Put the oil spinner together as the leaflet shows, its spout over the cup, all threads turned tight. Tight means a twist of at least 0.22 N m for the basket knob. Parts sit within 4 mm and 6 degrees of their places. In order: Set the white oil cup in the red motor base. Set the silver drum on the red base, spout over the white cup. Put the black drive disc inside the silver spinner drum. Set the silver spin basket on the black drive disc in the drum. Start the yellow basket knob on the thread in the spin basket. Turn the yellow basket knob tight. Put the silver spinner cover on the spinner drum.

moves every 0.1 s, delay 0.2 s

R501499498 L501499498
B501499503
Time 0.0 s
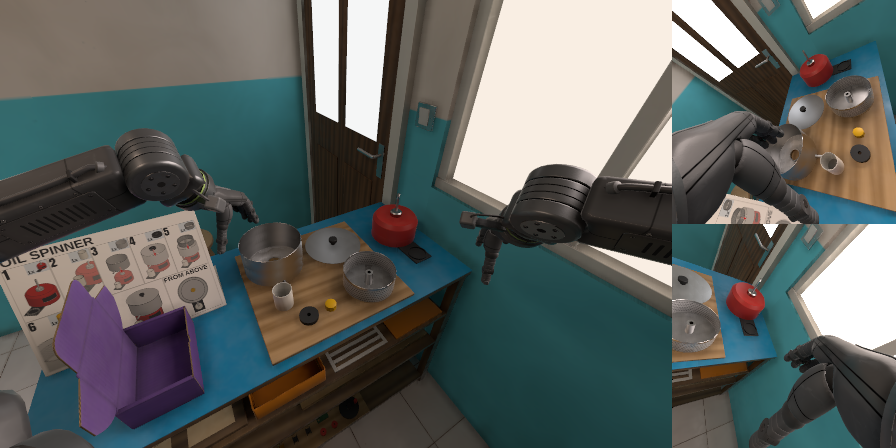C536 R565584340500600500535500594081t513490603i518589604m503590605r489590602l476588586e607530259 L452579352500600500465500406080t513510603i518411604m503410605r489410602l476412586e383551287 E520536

B505498510
R501500499 B510496521
B514493531
R501501501 B518491541
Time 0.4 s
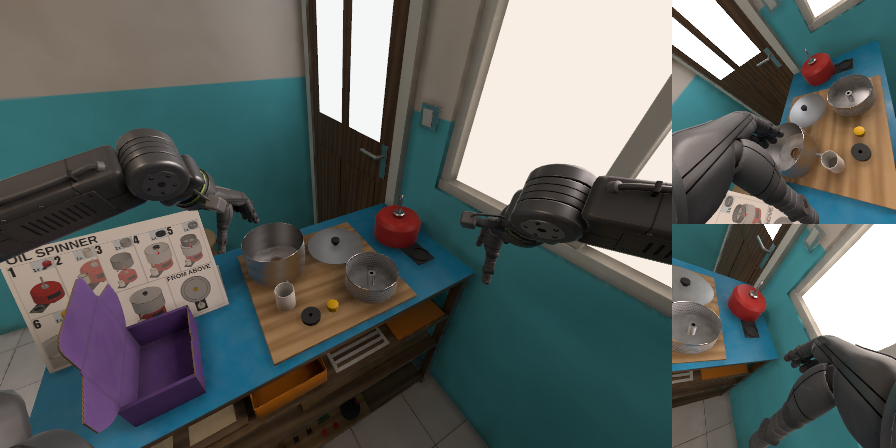C536 R566584340500600500535500594081t513490603i518589604m503590605r489590602l476588586e607530260 L452579352500600500465500406080t513510603i518411604m503410605r489410602l476412586e384551288 E520536

B523490550
B527489558
B530487565
B532486570
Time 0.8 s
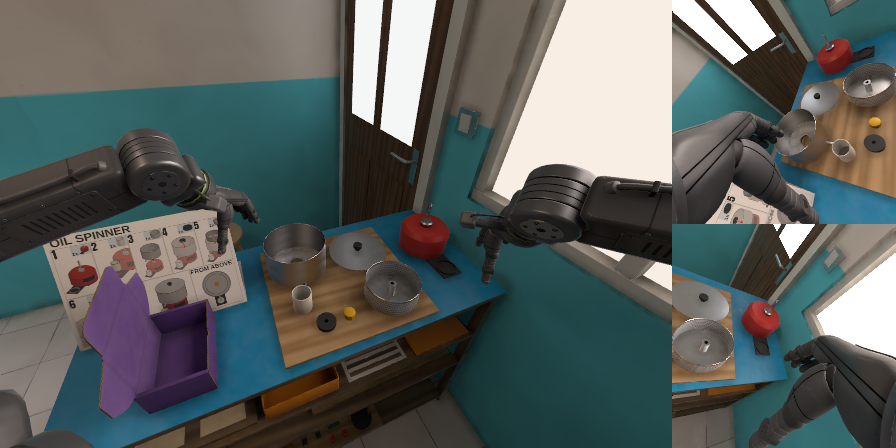C536 R566584340500600500535500594081t513490603i518589604m503590605r489590602l476588586e607530260 L452579352500600500465500406080t513510603i518411604m503410605r489410602l476412586e383551288 E520536

L500499499 B534485574
B536485577
B537485580
B536485580
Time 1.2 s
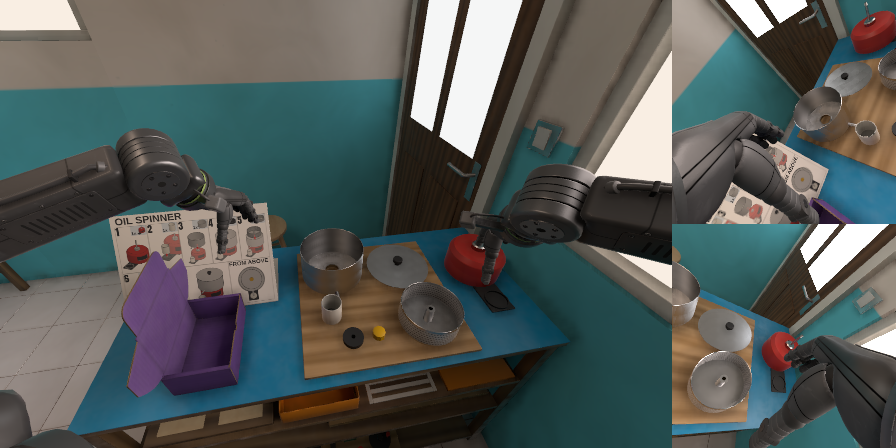C536 R566584340500600500535500594081t513490603i518589604m503590605r489590602l476588586e607530260 L452579352500600500465500406080t513510603i518411604m503410605r489410602l476412586e383551287 E520536

B535485578
B535486575
B533487571
B530487566
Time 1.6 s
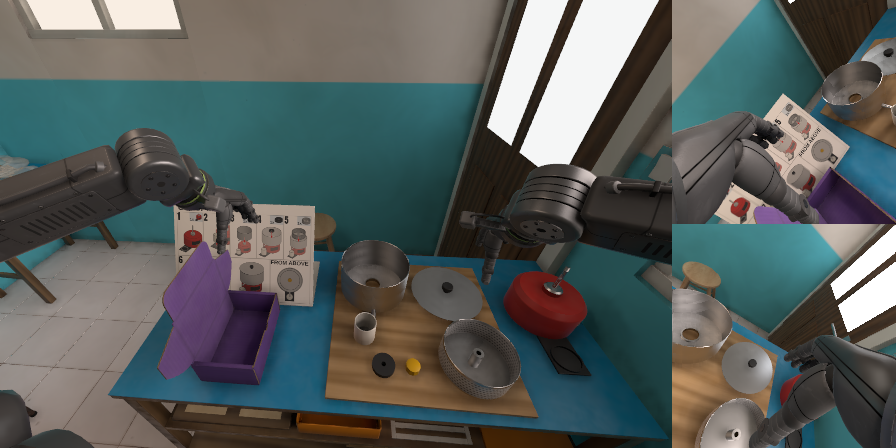C536 R565584340500600500535500594081t513490603i518589604m503590605r489590602l476588586e606530260 L452579352500600500465500406080t513510603i518411604m503410605r489410602l476412586e383551287 E520536

B527488559
B524489551
B519491543
B515493534
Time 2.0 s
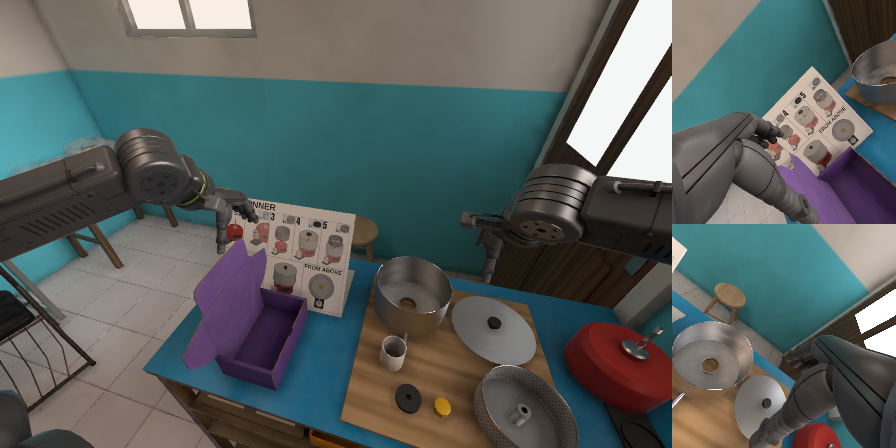C536 R565584339500600500535500594081t513490603i518589604m503590605r489590602l476588586e606530256 L452579352500600500465500406080t513510603i518411604m503410605r489410602l476412586e383551288 E520536

B510495523
B506498513
hold
hold
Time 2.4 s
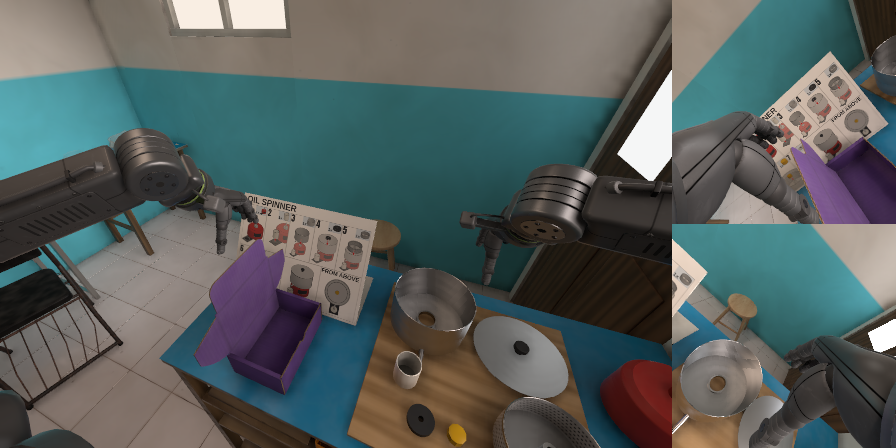C536 R565584339500600500535500594081t513490603i518589604m503590605r489590602l476588586e606530258 L452579352500600500465500406080t513510603i518411604m503410605r489410602l476412586e383551287 E520536

hold
hold
hold
hold
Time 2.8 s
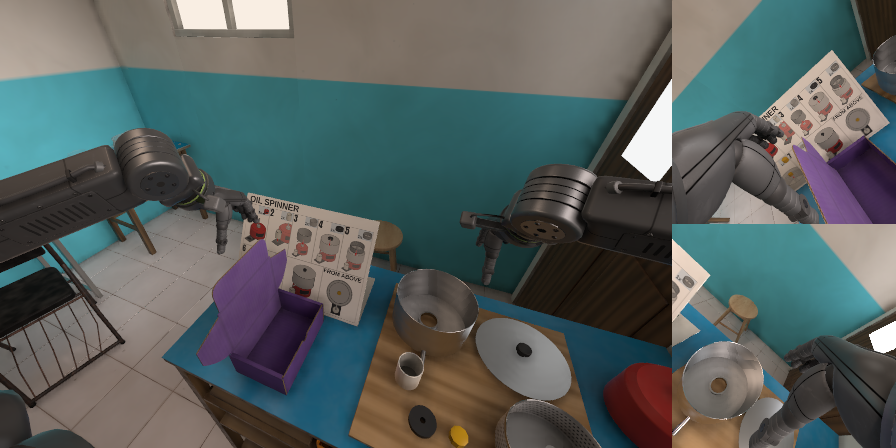C536 R566584340500600500535500594081t513490603i518589604m503590605r489590602l476588586e607530260 L452579352500600500465500406080t513510603i518411604m503410605r489410602l476412586e383551287 E520536

hold
hold
E499500
E486502
E461506
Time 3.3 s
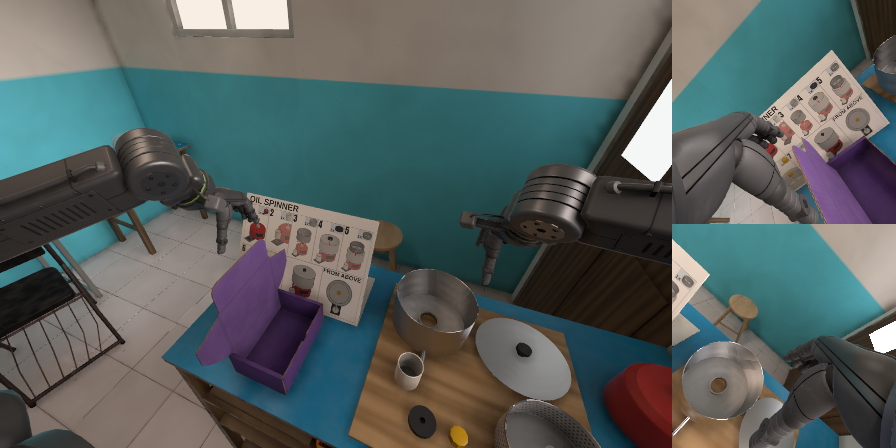C536 R566584340500600500535500594081t513490603i518589604m503590605r489590602l476588586e607530259 L452579352500600500465500406080t513510603i518411604m503410605r489410602l476412586e383551287 E520536

E428512
E396517
E371521
E356523
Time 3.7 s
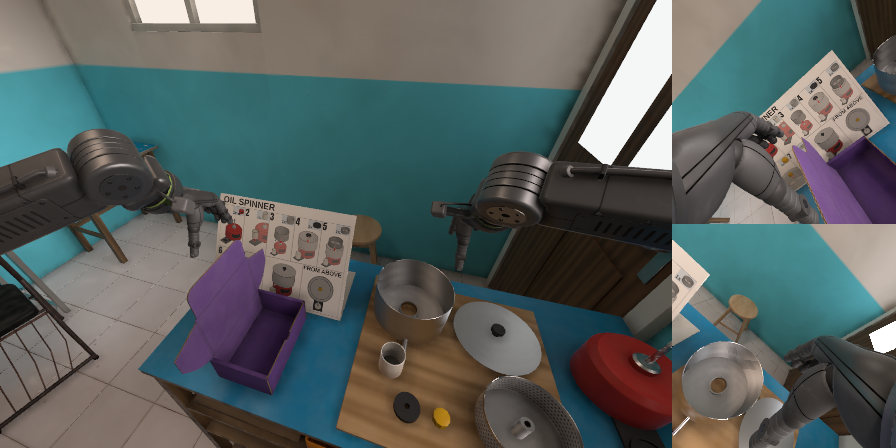C537 R543584350500600500516500599081t513490603i518589604m503590605r489590602l476588586e599530280 L430579341500600500484500401080t513510603i518411604m503410605r489410602l476412586e374550264 E509538

E353524
E362522
E384519
E415514
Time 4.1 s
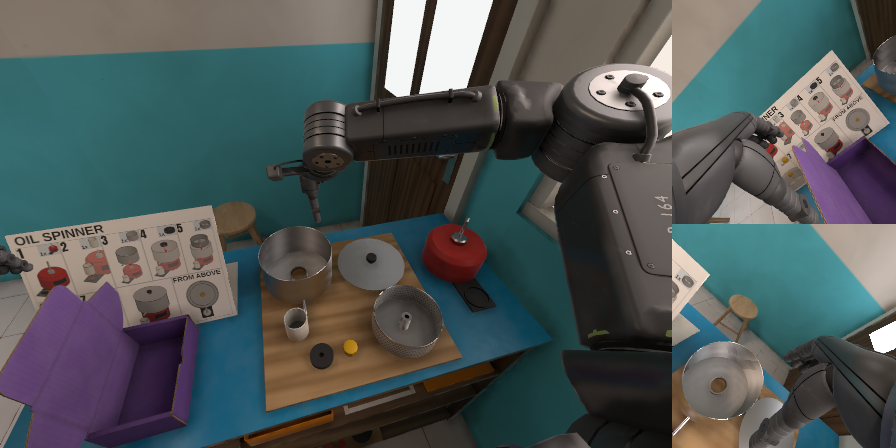C542 R476582357500600500464500593081t513490603i518589604m503590605r489590602l476588586e560528324 L382577292500600500536500407080t513510603i518411604m503410605r489410602l476412586e374548197 E479543

E450508
hold
hold
hold
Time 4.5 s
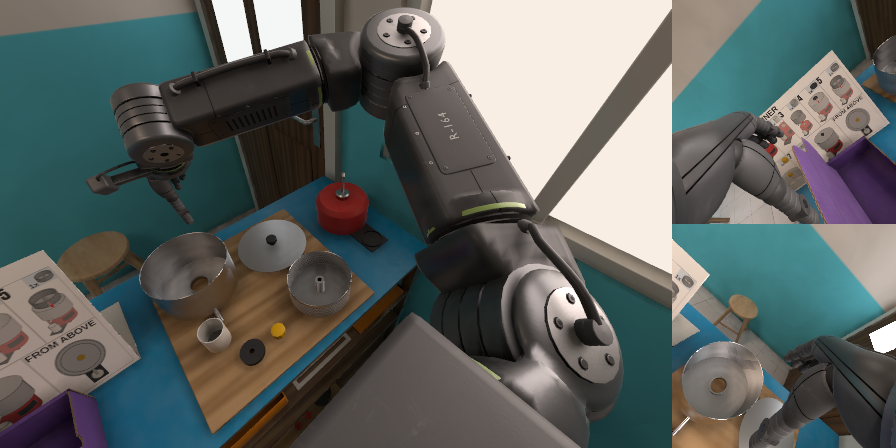C546 R424580336500600500428500569081t513490603i518589604m503590605r489590602l476588586e514527342 L367575237500600500572500431080t513510603i518411604m503410605r489410602l476412586e400547148 E454547

hold
hold
hold
R503500486500501500500r500498500l500499501
R503503473500502500500t500507502i500497501m500498500e490490493
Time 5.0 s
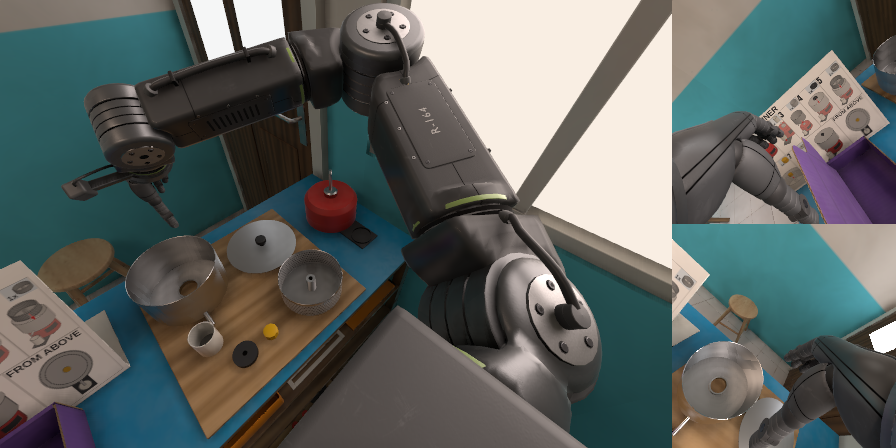C546 R422580335500600500427500568081t513490603i518589604m503590605r489590602l476588586e512527342 L367575235500600500573500432080t513510603i518411604m503410605r489410602l476412586e401547147 E453547

R504521463500503500500t500502501i500498501e482490490
R504542462500504500500t500508502i500496501m500497500e475501492
R504560465500505500500t500498499i500501500m500499500e469517495
R504569470500505500500e466529496
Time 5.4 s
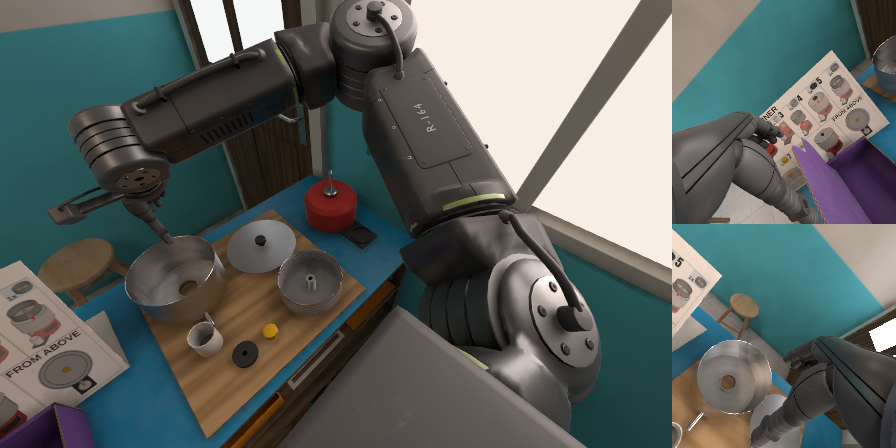C546 R423587325500600500429500570081t513493604i518586605m503588605r490588602l476587586e507524340 L367575235500600500573500432080t513510603i518411604m503410605r489410602l476412586e401547147 E453547

R504573473499505500500t500496499e465537495
R504574475499505500500i500502499e466542494
R504572475500505501500e466546491
R504568476500505501500e469546489
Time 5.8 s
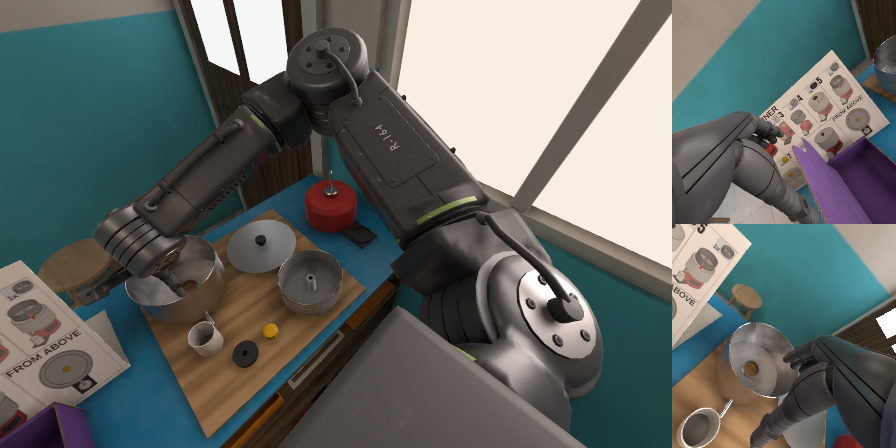C546 R424611315501600500433501575081t513492604i518586605m503587605r490588602l476587586e495535338 L367575235500600500573500432080t513510603i518411604m503410605r489410602l476412586e401547147 E453547

R504560479500504501500e473542487
R503551483500504500500
R503539489
R502528493
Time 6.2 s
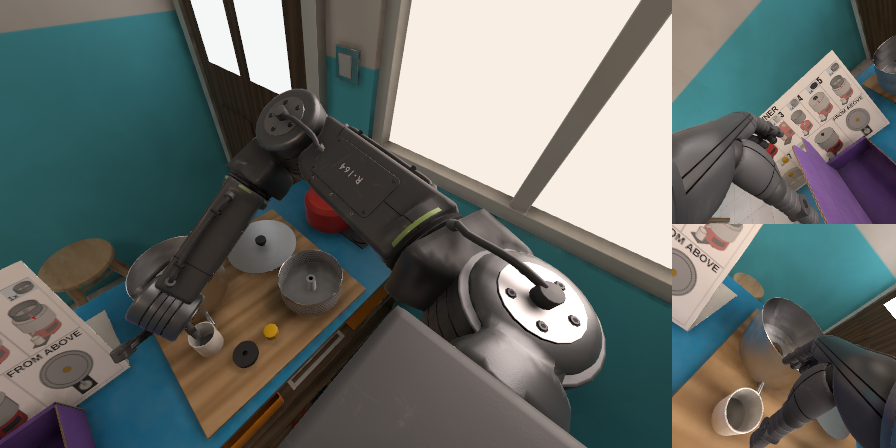C546 R425634308500600500438500578081t513491604i518584606m503587605r490588602l476587586e486550335 L367576235500600500573500432080t513510603i518411604m503410605r489410602l476412586e401547147 E453547

R502516497
hold
hold
hold
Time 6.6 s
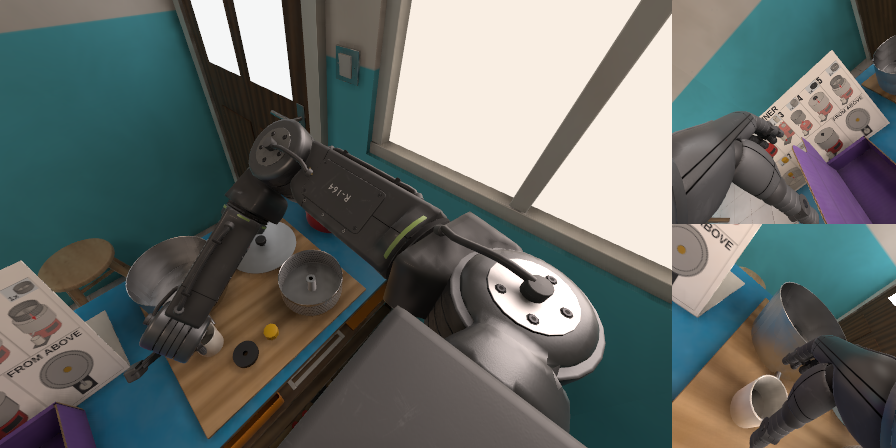C546 R425641306501600500439500579081t513491604i518584606m503587605r490588602l476587586e484556333 L367576235500600500573500432080t513510603i518411604m503410605r489410602l476412586e401547147 E453547

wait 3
R502499500
hold
hold
R502499500
hold
hold
R502509501t500504501i500499500m500495500r500495500l500498501
R502519500
R502523500t500505500m500495500r500495500l500498501e496516495
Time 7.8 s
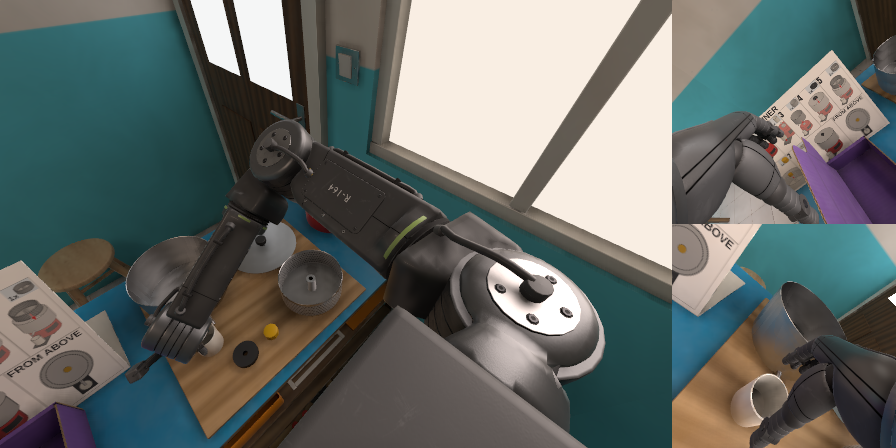C546 R425641306500600500438500579081t513491604i518584606m503587605r490588602l476587586e484557333 L367576235500600500573500432080t513510603i518411604m503410605r489410602l476412586e401547147 E453547

R501520500t500505500i500502499m500495500r500495500e495511495
R501512500t500504500i500503498m500495500r500495500e497506497
Rt500505500i500504498m500495500r500495500l500502499
Rt500505500i500508498m500495500r500495500l500503498
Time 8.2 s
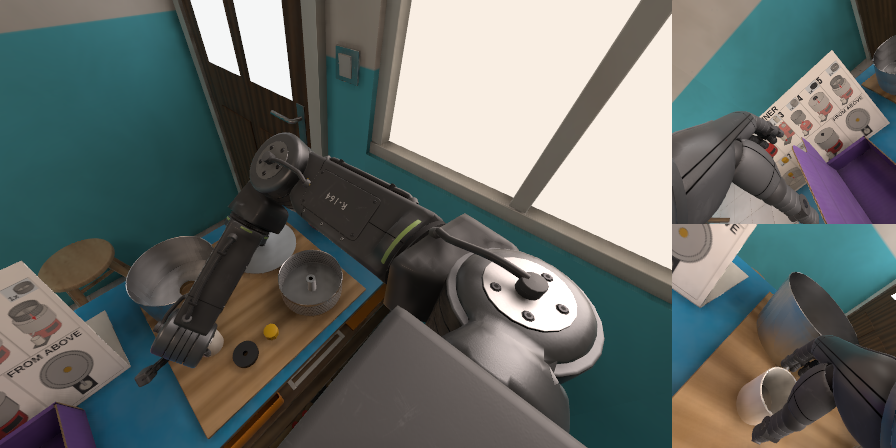C546 R425648306501600500438500579071t513497605i517579607m503581605r490582602l476585587e483561332 L367576235500600500573500432080t513510603i518411604m503410605r489410602l476412586e401547147 E453547

Rm500495500r500495500
Rt500504500m500495500r500495500
Rt500505500m500495500r500495500
Rm500495500r500495500
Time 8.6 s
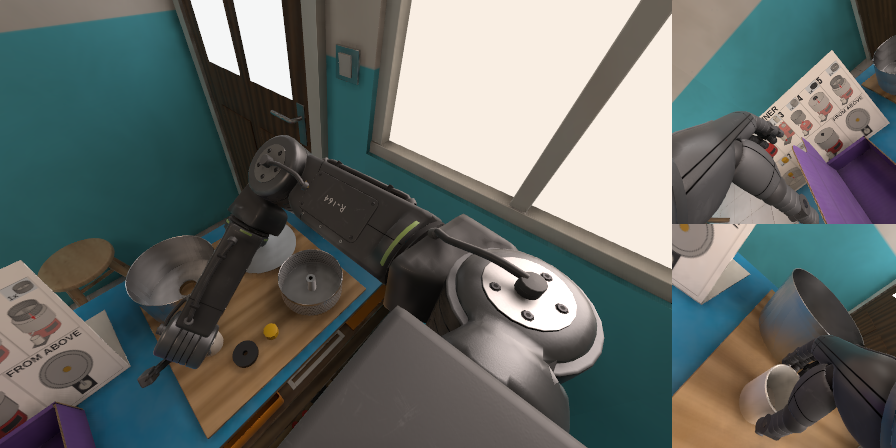C546 R425649306500600500438500579065t513503605i517586605m503574605r490575602l476587586e483561332 L367575235500600500573500432080t513510603i518411604m503410605r489410602l476412586e401547147 E453547

Rt500504500m500495500r500495500
Rt500501500m500499500r500503500
Rt500506500i500497501
Rt500512500i500494502m500498500
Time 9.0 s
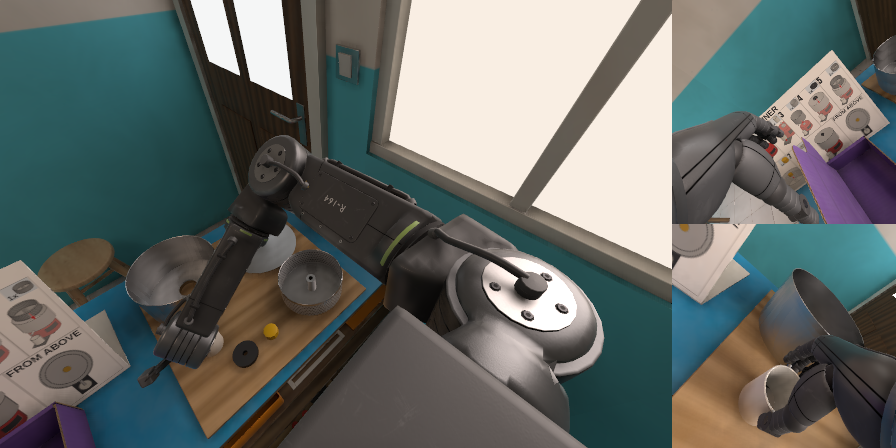C546 R425649306500600500438500579060t513506605i517587605m503570605r490569602l476587586e483561332 L367575235500600500573500432080t513510603i518411604m503410605r489410602l476412586e401547147 E453547

Rt500514499i500493502m500496499
Rt500511499m500494499
Ri500496501m500491499r500499500
Rm500490498
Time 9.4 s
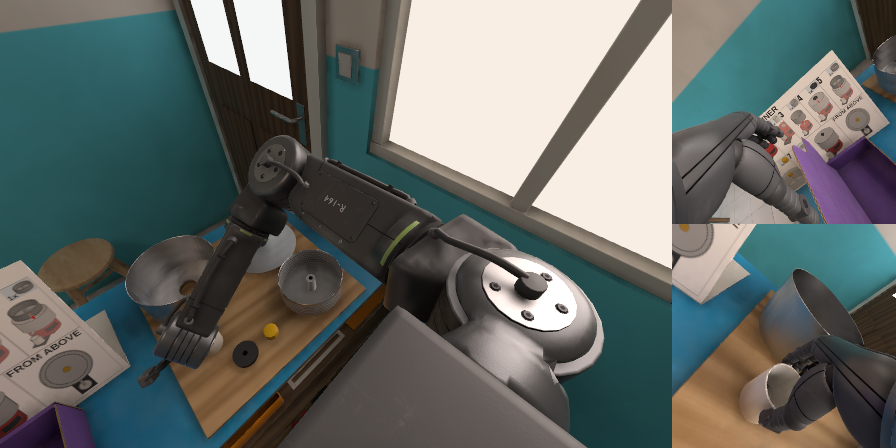C546 R425649306500600500438500579054t513511605i517581607m503573606r490574602l476587586e483561332 L367575235500600500573500432080t513510603i518411604m503410605r489410602l476412586e401547147 E453547

Rt499508499i500498500r500498500
Rm501490499
hold
hold
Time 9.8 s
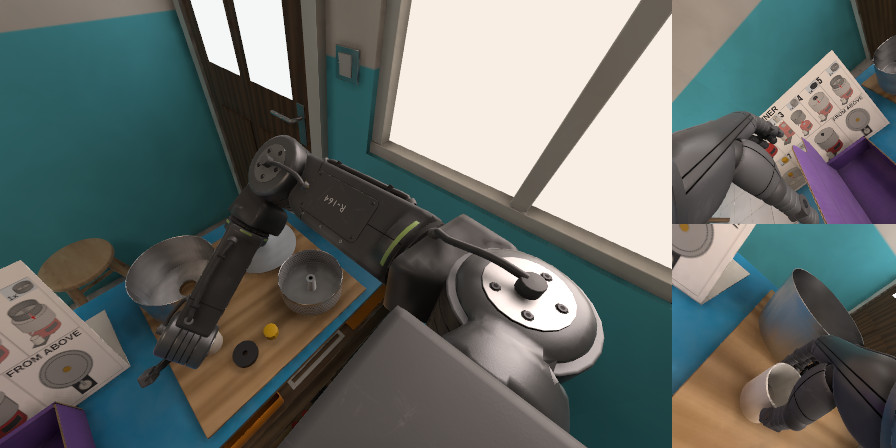C546 R425649306500600500438500579052t514511605i517577607m503572605r490572602l476587586e483561331 L367575235500600500573500432080t513510603i518411604m503410605r489410602l476412586e401547147 E453547

R502486500t499510499
R506472500500501500500
R518456501500505501500e510467511
R533448503500510500500e510447507
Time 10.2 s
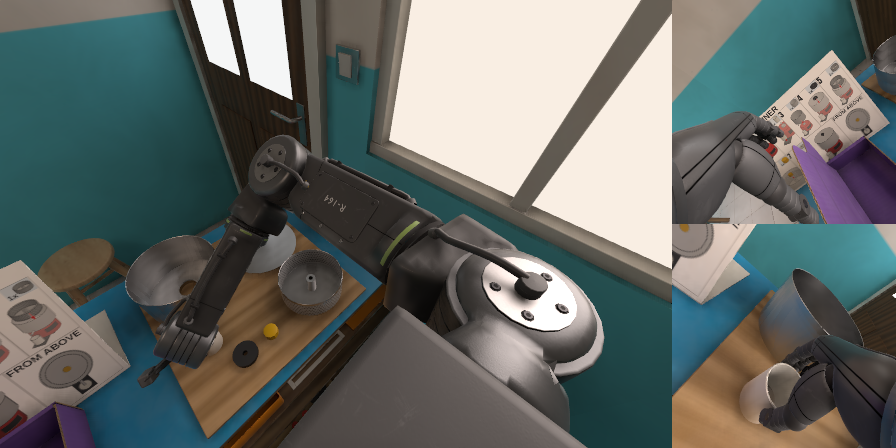C546 R425647306500600500438500579052t513510605i517577607m503572606r490572602l476587586e484559332 L367575235500600500573500432080t513510603i518411604m503410605r489410602l476412586e401547147 E453547

R547448511500513500500e513430503
R557455521500515499500e525434507
R562467533500517499500e541453516
R564479542500519499500e552473522
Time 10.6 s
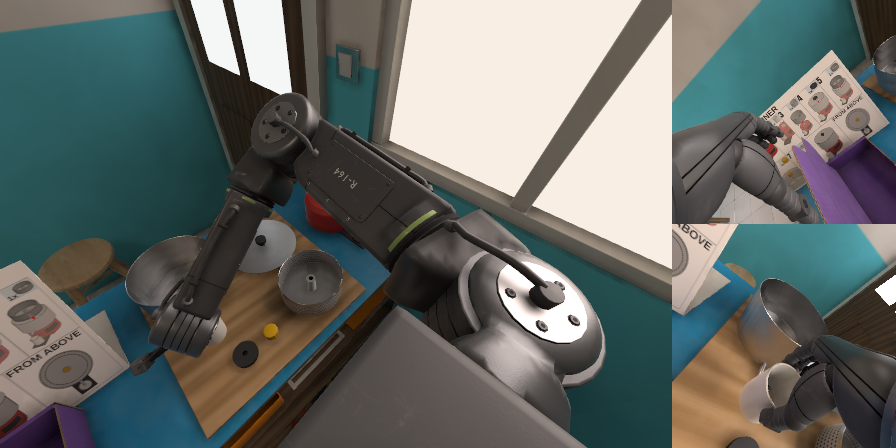C546 R436630308499600500447500585052t513510605i517578607m503572606r490572602l476587586e489539335 L367575235500600500573500432080t513510603i518411604m503410605r489410602l476412586e401547147 E453547

R564489549500519499500e561486524
R563495552500518499500e566492522
R562498553500517499500e571496518
R561499553500516499500e580506515
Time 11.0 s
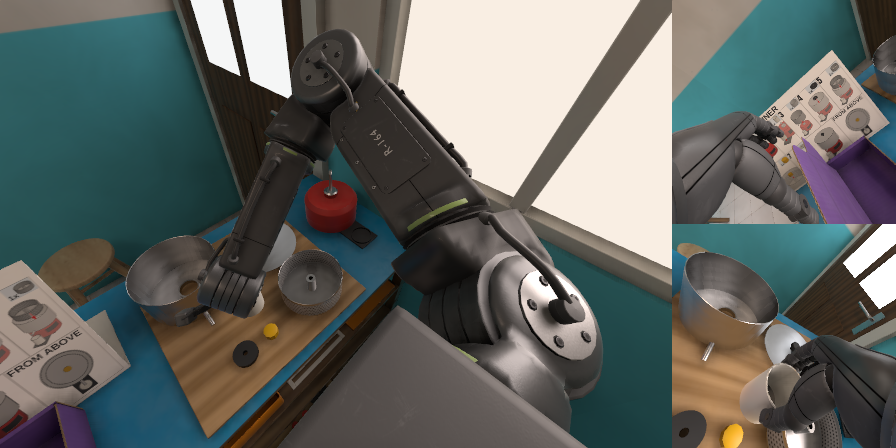C546 R455623320499600500464500593052t513511605i517578607m503572606r490572602l476587586e503532341 L367576235500600500573500432080t513510603i518411604m503410605r489410602l476412586e401547147 E453547

R561500553500516500500e592519511
R562501553500516500500e599530503
R562501554500516500500e599541491
R561502554501516499500e595548481
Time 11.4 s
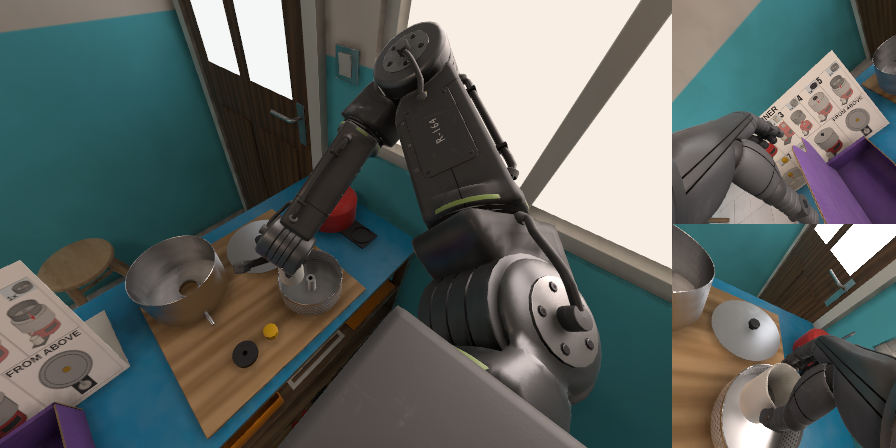C546 R477623341499600499485501599052t513511605i517578607m503572606r490572602l476587586e540536348 L367575235500600500573500432080t513510603i518411604m503410605r489410602l476412586e401547147 E453547

R561502554501517499500e583546473
R561503555501518499500e567538469
R559508556501518499500t498510499i500499500m501490498
R554516557501518499500
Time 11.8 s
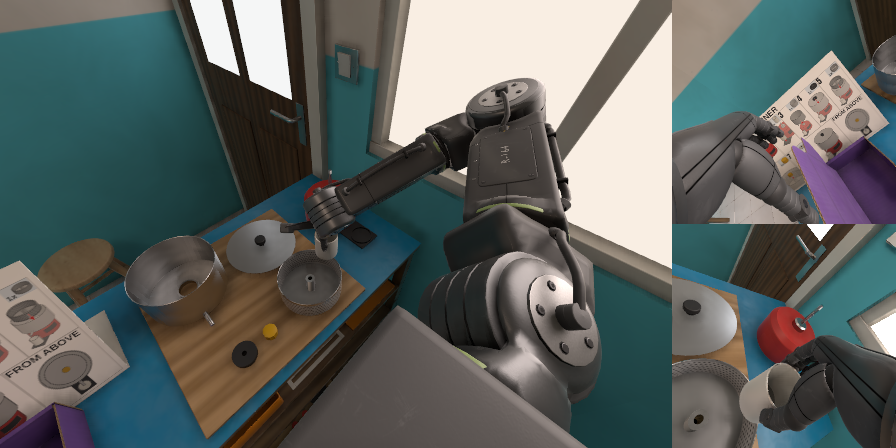C547 R497623359499600499504501600052t513511605i517578607m503572606r490572602l476587586e569551340 L367575235500600500573500432080t513510603i518411604m503410605r489410602l476412586e400547147 E453547

R543527556501517499500
R531537552501516499500e487503508 Le499499500
R520541544501514500500e475503515
R511539535501511500500e473507516 Le499499500
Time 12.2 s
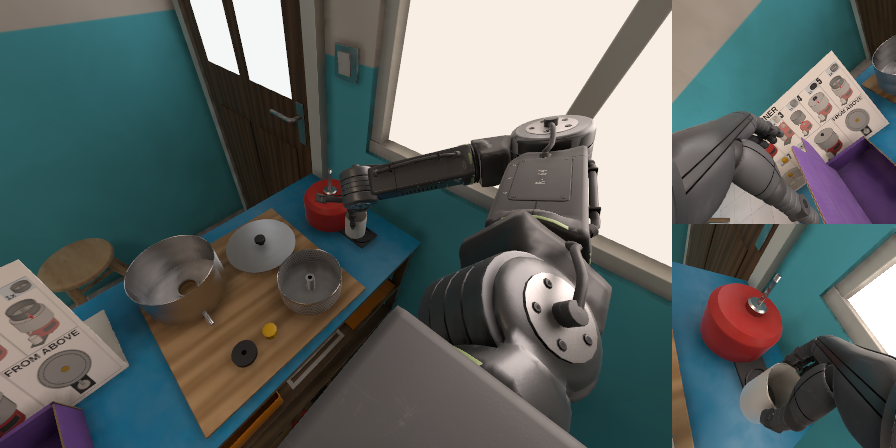C546 R512627377500600499522501598052t512510604i517576607m504572605r490572602l476587586e575554336 L367574235500600500573500432080t513510603i518411604m503410605r489410602l476412586e400546147 E453547

R506532523501508500500e477508512
R504525513
R503516506
R501507502501501500500
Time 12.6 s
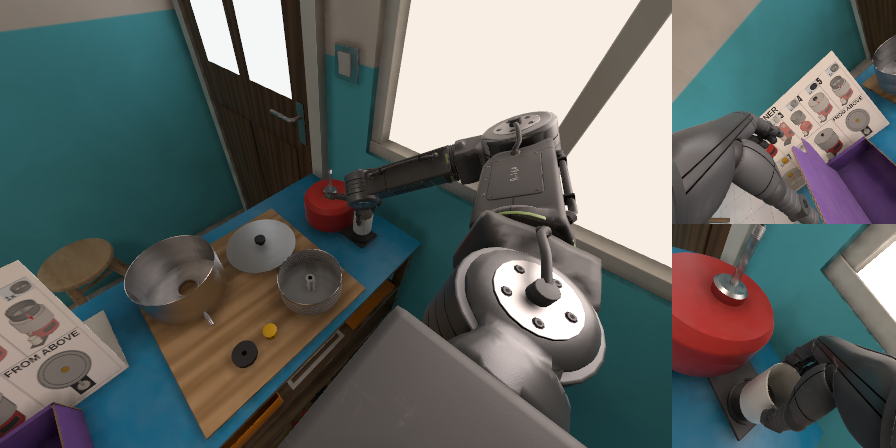C547 R518641390500600499536501593052t512510604i517576607m504572605r490572602l476587586e568556340 L367575235500600500573500432080t513510603i518411604m503410605r489410602l476412586e401547146 E453547

hold
hold
Rt500510499
hold
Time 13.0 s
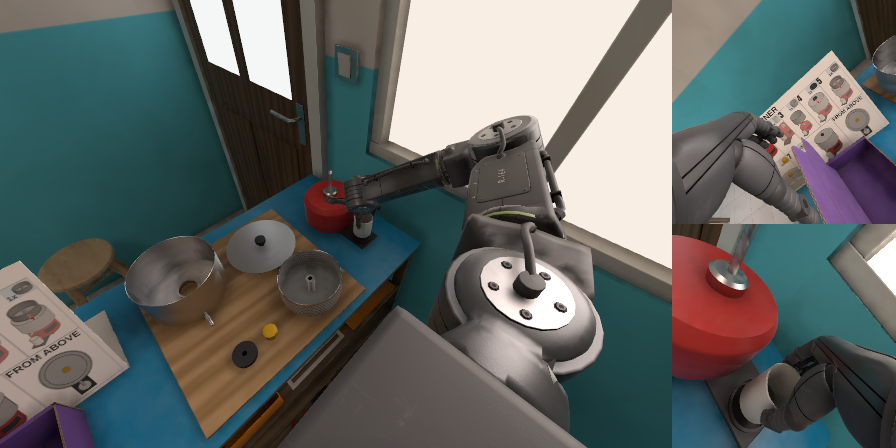C546 R518645392500600500538500593052t512510604i517576607m504572605r490572602l476587586e565558341 L367575235500600500573500432080t513510603i518411604m503410605r489410602l476412586e401547147 E453547

hold
hold
R500500498
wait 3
R500502498
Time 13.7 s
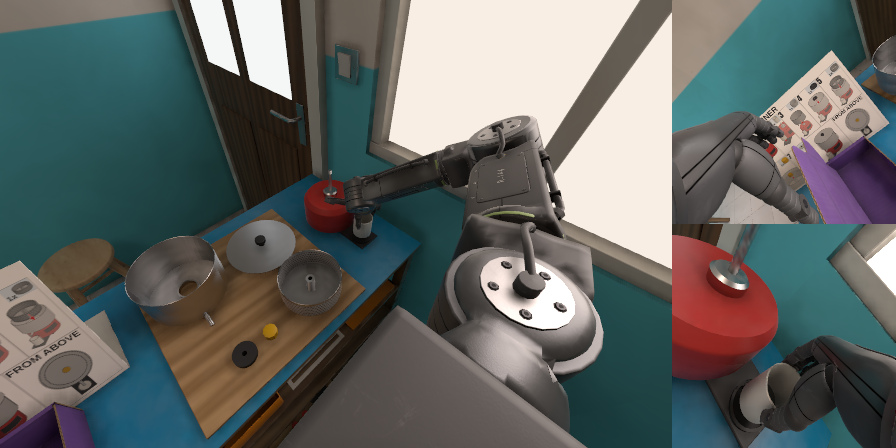C546 R518645391500600500538500593052t512510605i517576607m504572605r490572602l476587586e565558342 L367575235500600500573500432080t513510603i518411604m503410605r489410602l476412586e401547147 E453547

R500504497501500499500
R500506497t501510499m499490499
R500507498
R501508499
R501507499
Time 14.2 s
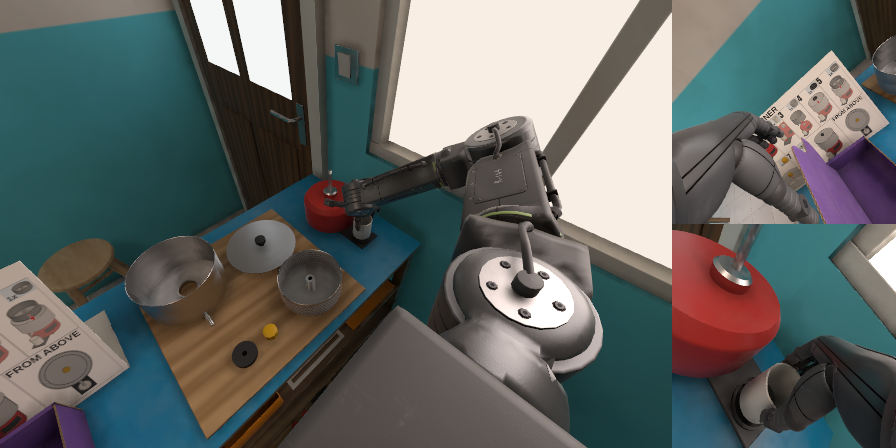C546 R518647391501600501538499593051t513511605i517576607m503572606r490572602l476587586e564559342 L367575235500600500573500432080t513510603i518411604m503410605r489410602l476412586e401547147 E453547

hold
hold
R500500499
hold
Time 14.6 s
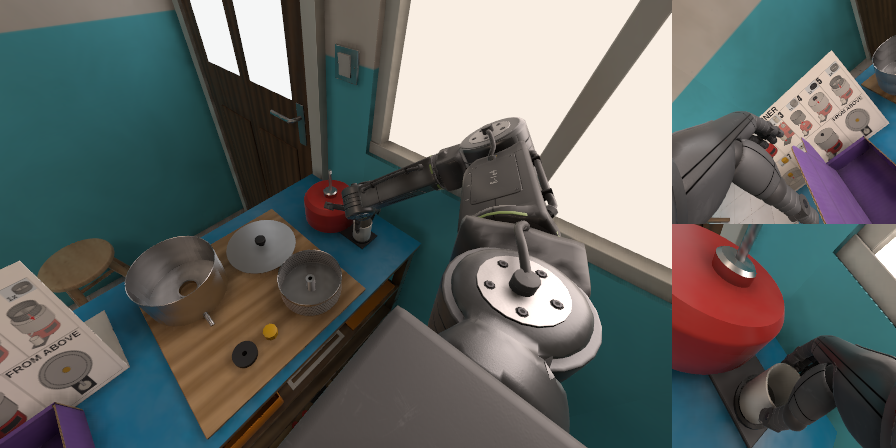C546 R518649391501600501538499593051t514511605i517576607m502572606r490572602l476587586e563559342 L367575235500600500573500432080t513510603i518411604m503410605r489410602l476412586e400547147 E453547

Rt498510499m501490498r500499500
hold
Rt499505500m501495500
R501501499t501500500m499500500r500501500
R501500499t501499500i500501500m500501500r500502500
R501498499t500498500i500502500m500502500r500503500
R501490500t500498500i500503500m500502500r500503500
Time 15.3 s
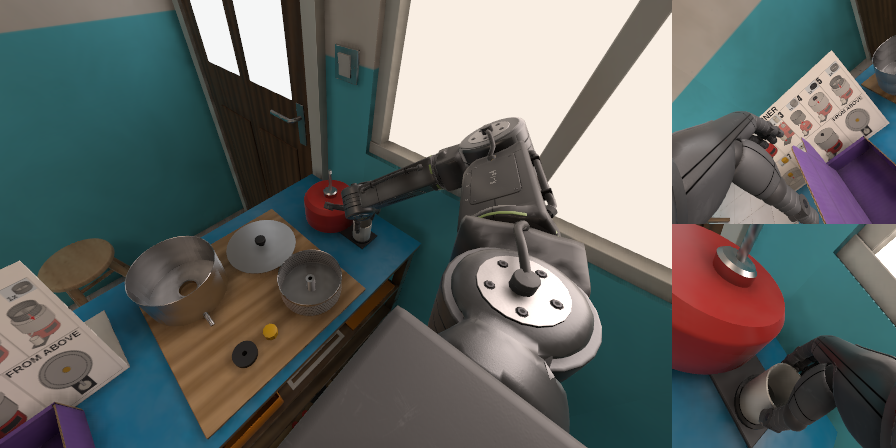C546 R518650391501600501538499593053t514509605i517577607m502574606r490572602l476587586e563560343 L367575235500600500573500432080t513510603i518411604m503410605r489410602l476412586e401547147 E453547

R500478500t500497500i500503500m500503500r500504500
R492468494500497500500t499490500i500506499m500507500r500508500
R476465483500493500500t499490500i500507498m501506500
R459469471500488500500
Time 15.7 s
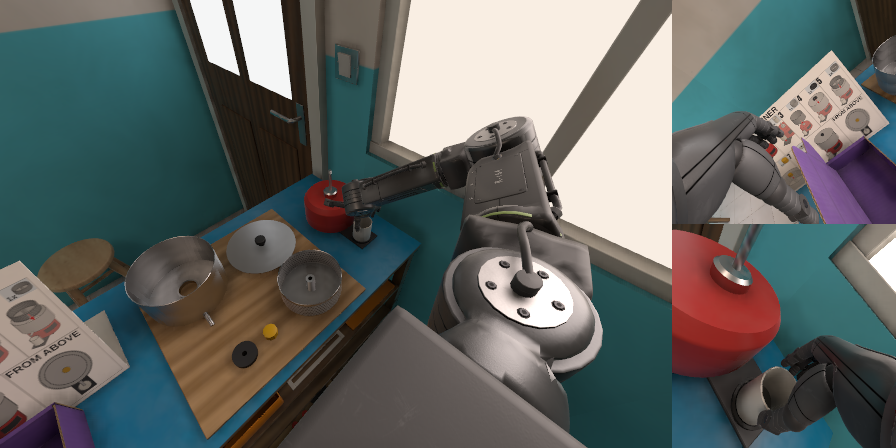C547 R517644390501600501537499593061t514505605i517581607m502577606r490577602l476587586e566558341 L367575235500600500573500432080t513510603i518411604m503410605r489410602l476412586e401547146 E453547

R446476463500485500500i500503499
R439482459499483500500i500501500e472496513
R436486457499482500500i500499500e466497514
R436487456499481500500i500498500l500499501e460495515
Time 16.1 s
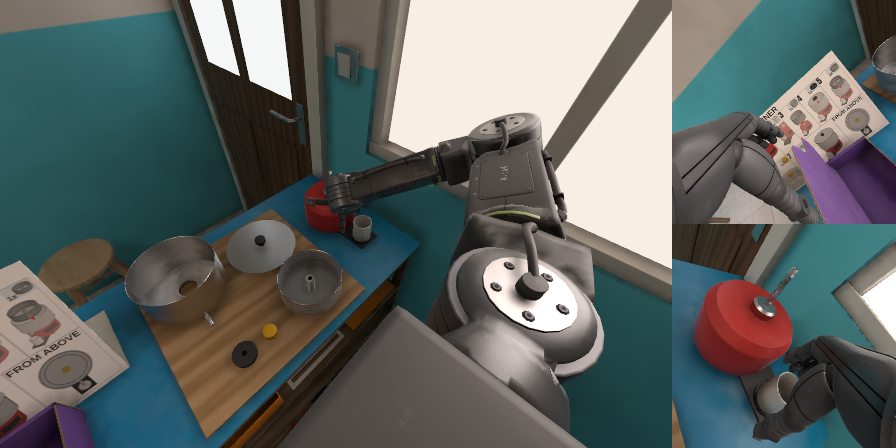C546 R500635379501600501522499598072t513498605i517584606m503581606r490581602l476587586e562557343 L367575235500600500573500432080t513510603i518411604m503410605r489410602l476412586e400547147 E453547

R437487456499481501500i500497500l500498501e457496513
R437488456500481501500l500498502e451495512
R436489456500481501500l500497502e444492510
R435491455499481501500e438488507
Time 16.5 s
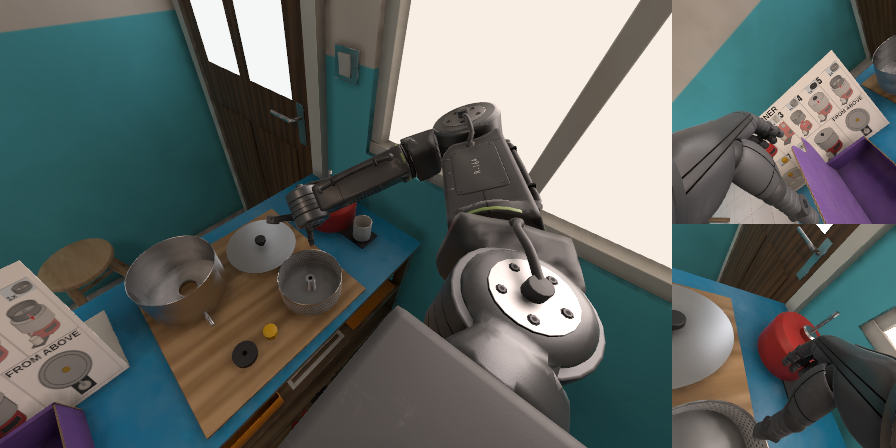C546 R478630364501600501499499600071t513498605i517582606m503581606r490581602l476586587e547555348 L367575235500600500573500432080t513510603i518411604m503410605r489410602l476412586e401547147 E453547

R436493456499481500500l500496502e434483502 Le501497500
R436494456499482500500e435487498
R436496456500482500500e432487492
R436497456499482501500e432489486
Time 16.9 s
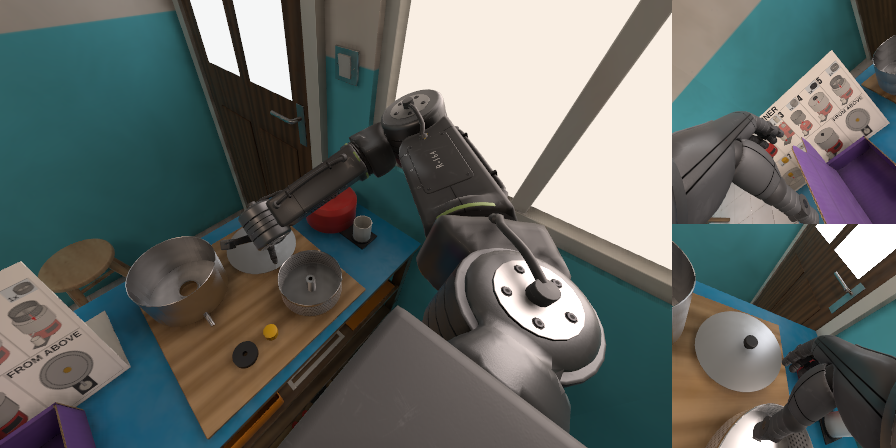C546 R456628349501600501477500597071t513498605i517581606m503581606r490581602l476582589e525551349 L367576235500600500573500432080t513510603i518411604m503410605r489410602l476412586e401547146 E453547

R436499456499481501500e436491482
R437499456499481501500
R439499458500482501500
R445499462500484501500e455506478
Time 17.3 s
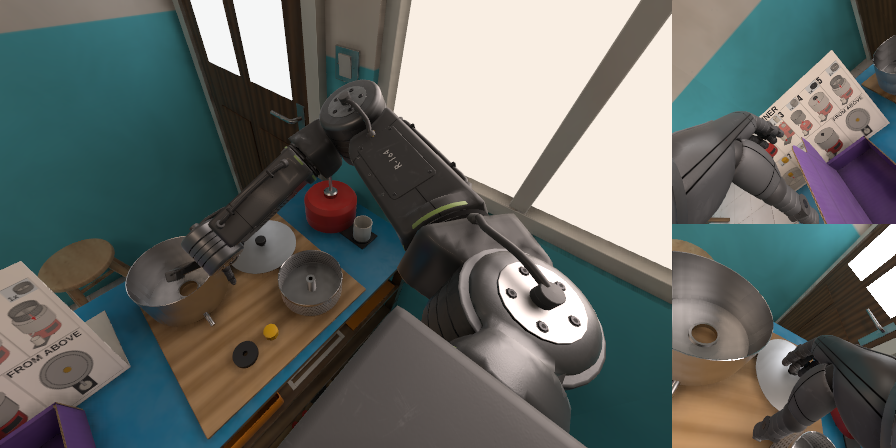C546 R433627334501600500456500590071t513498605i517582606m503581606r490581602l476582589e503547344 L367575235500600500573500432080t513510603i518411604m503410605r489410602l476412586e401546147 E453547

R453499467500486501500e462506479
R465502475499489501500e472506483
R479507485e483508489
R490509493500497501500e491508494
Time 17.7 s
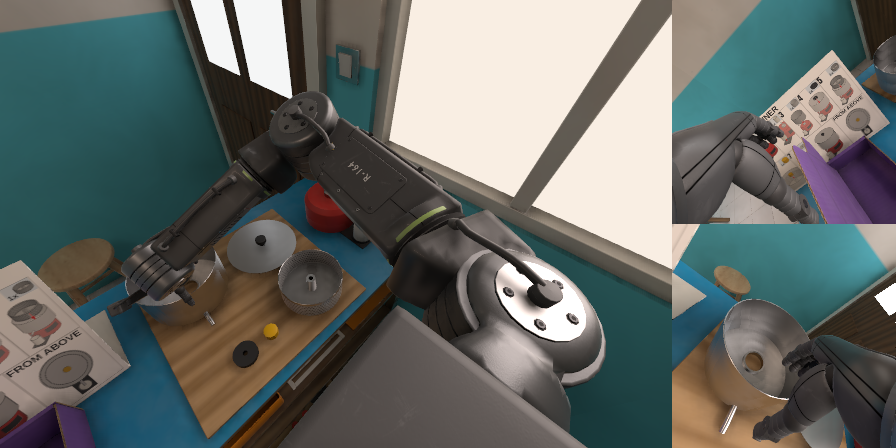C546 R415628322501600500441500581071t513498605i517582606m503581606r490581602l476582589e489550337 L367576235500600500573500432080t513510603i518411604m503410605r489410602l476412586e401546147 E453547

R497506498500499501500e496505497
hold
hold
hold
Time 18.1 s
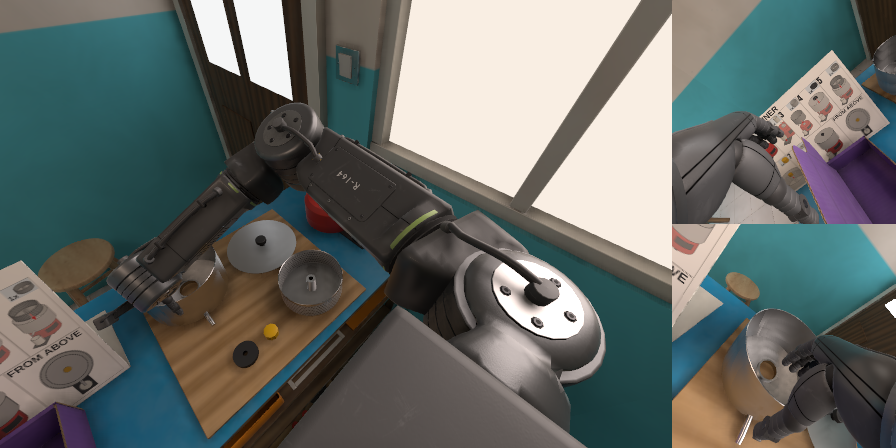C546 R412630320500600500439500579071t513498605i517582606m503581606r490581602l476582589e486551335 L367576235500600500573500432080t513510603i518411604m503410605r489410602l476412586e401546147 E453547

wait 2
R502499501
R502499502
hold
R502500501
hold
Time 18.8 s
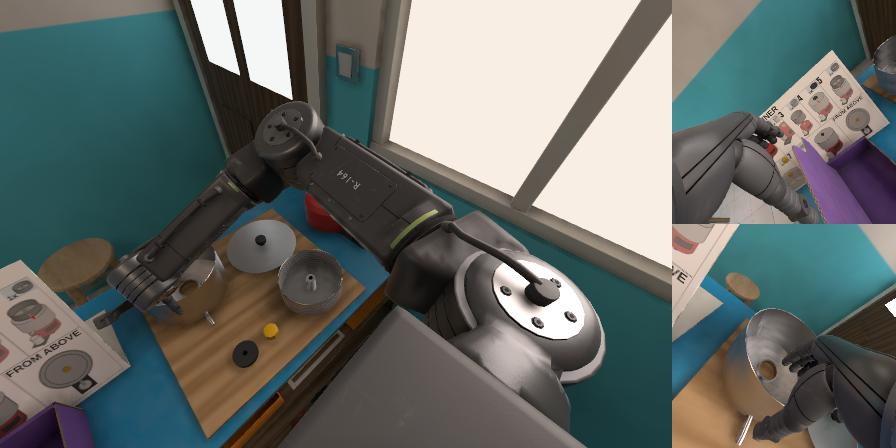C546 R413630320500600500439500579071t513498605i517582606m503581606r490581602l476582589e487551335 L367575235500600500573500432080t513510603i518411604m503410605r489410602l476412586e401546147 E453547

hold
R502510500t500505500i500496500m500495500r500495500l500487503
R502522500t500511500i500490500m500490500r500489500l500482503
R501535500t500511500i500490500m500489500r500488500l501483502
R501542500t500511500i500491500m500488500r500488500l501488500e492527492
